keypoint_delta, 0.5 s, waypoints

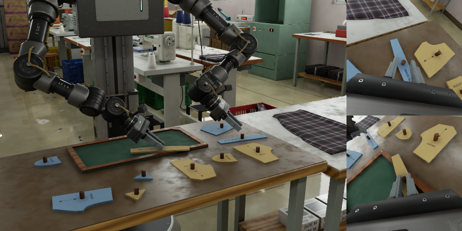R -54 528 1320, 78 62 -5, -13 9 -99, 13. L 250 507 1456, 73 66 -16, -22 1 -97, 32. Camera 563, 0 30 95, 100 1 0

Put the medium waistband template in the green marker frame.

R517457502492504509500501533 L500500500
